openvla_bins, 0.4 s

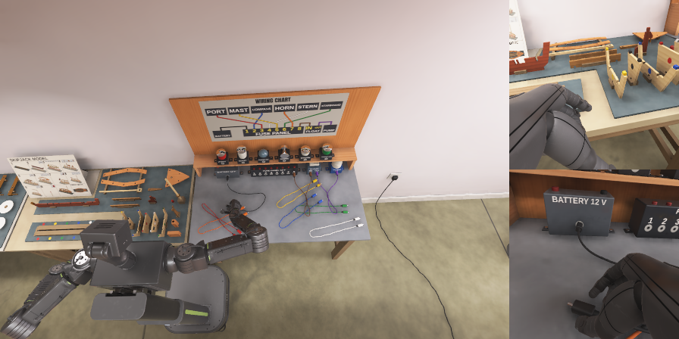R -154 223 1637, -48 23 85, 38 -81 44, 15, tips 12 20 105, 13 58 105, 6 36 62, -8 34 56, -18 33 50. L -861 475 1478, 61 30 73, 18 85 -50, 60, tips 13 11 103, 13 -88 104, 5 -37 63, -8 -34 55, -18 -32 50. Base. Camera 1538, -6 -50 -87

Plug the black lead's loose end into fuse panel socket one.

128 129 130 128 128 128 47 128 128 128 128 128 128 128 128 128 128 128 128 128 128 128 128 128 128 128 128 128 191 128 128 128 128 128 128 128 128 128 128 128 128 128 128 128 128 128 128
